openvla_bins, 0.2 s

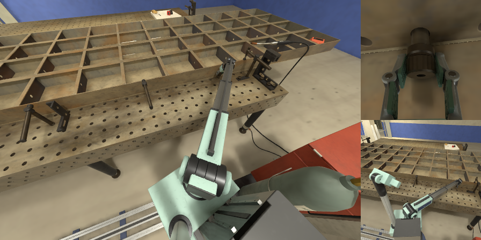R 427 -508 1311, -10 8 99, -98 16 -12, 39. Base. Camera 823, 0 -58 -81

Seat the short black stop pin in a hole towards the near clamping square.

138 128 103 128 130 131 0 128 128 128
